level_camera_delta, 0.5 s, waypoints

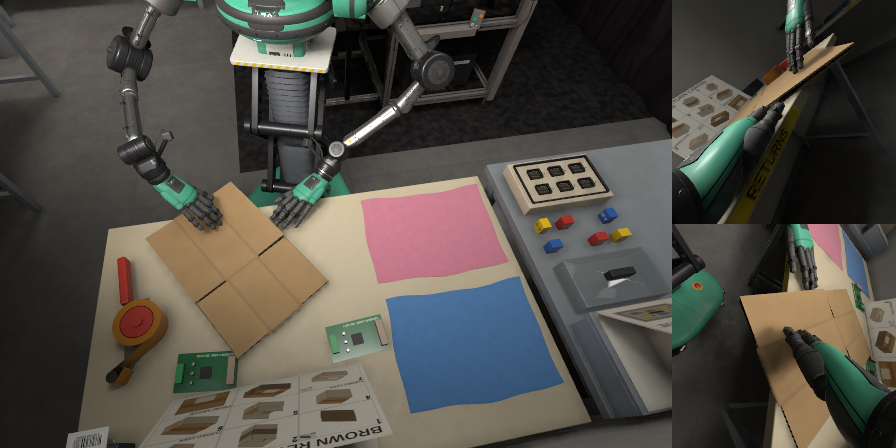R -421 886 571, -28 96 -8, 93 24 -28, 29, tips 56 104 74, 27 143 97, 4 153 102, -18 145 97, -40 120 88. L -112 956 608, -24 93 -28, 62 37 69, 29, tips 56 -104 74, 27 -143 96, 5 -153 102, -18 -145 97, -39 -119 90. Base. Camera 1711, 0 86 51, 100 0 0

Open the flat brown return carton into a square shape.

R500500501500500501499t500500500i501499500m502500500l500502497 L494500492500500500500t500501500i500500500m500499499r500500500l499496495 B500500500
